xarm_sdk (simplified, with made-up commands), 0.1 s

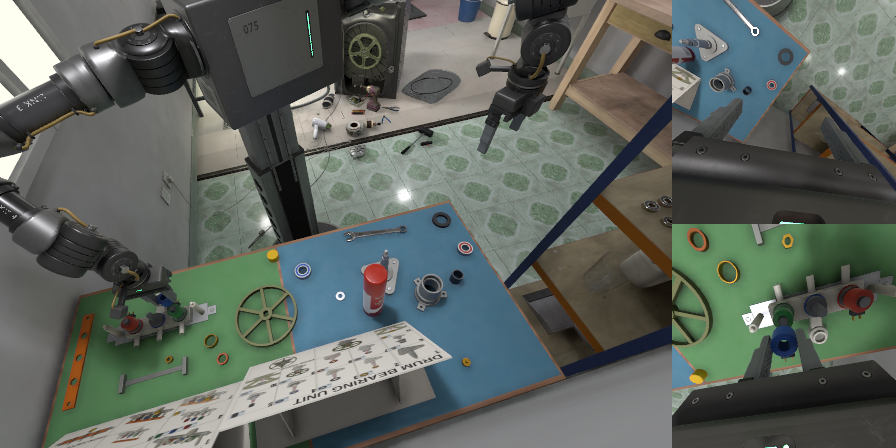R 254 -543 120, 0 0 -100, -41 -91 0, 33. L 563 287 384, 0 0 -100, 0 100 0, 110. Base. Camera 803 -338 852, -49 32 -81, 61 79 -6
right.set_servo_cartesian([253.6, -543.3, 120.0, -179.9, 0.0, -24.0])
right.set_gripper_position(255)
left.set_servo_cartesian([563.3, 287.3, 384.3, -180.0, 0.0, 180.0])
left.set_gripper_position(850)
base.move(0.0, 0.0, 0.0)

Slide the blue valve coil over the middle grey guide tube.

right.set_servo_cartesian([243.0, -590.4, 115.8, -179.9, 0.0, -23.5])
right.set_gripper_position(0)
left.set_servo_cartesian([564.0, 287.8, 383.9, -180.0, 0.0, 180.0])
